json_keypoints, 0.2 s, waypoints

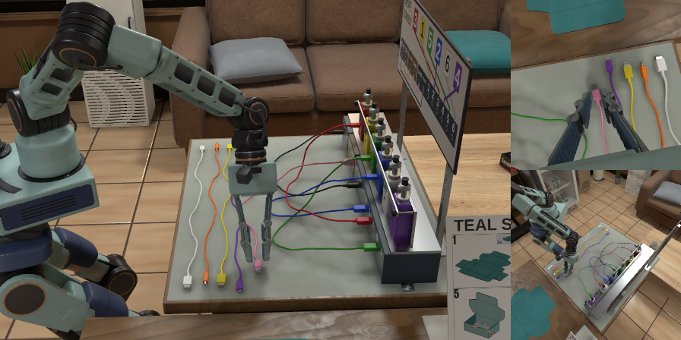R 331 -425 818, -17 -38 -91, -92 39 1, 22. Base. Camera -139 -1312 1623, 40 75 -52, 87 -49 -3
{"arm": {"points": [351.2, -379.1, 926.8, 350.4, -433.4, 817.7, 311.7, -417.2, 818.0]}, "base": [0.0, 0.0, 0.000]}

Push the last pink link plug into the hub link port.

{"arm": {"points": [350.4, -378.8, 915.1, 349.3, -433.4, 806.2, 310.8, -416.8, 806.4]}}
